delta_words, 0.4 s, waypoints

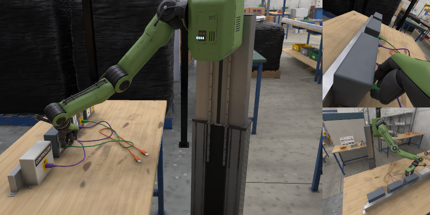R -421 597 1171, -16 98 6, 26 -1 97, 8, tips 14 37 123, 25 61 125, 7 60 125, -10 42 56. Base. Camera 645, -1 35 94, 100 2 0

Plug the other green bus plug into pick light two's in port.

R right 3 away 1 tipleft 1 open 1t500499500i500502500m500502500r500500500
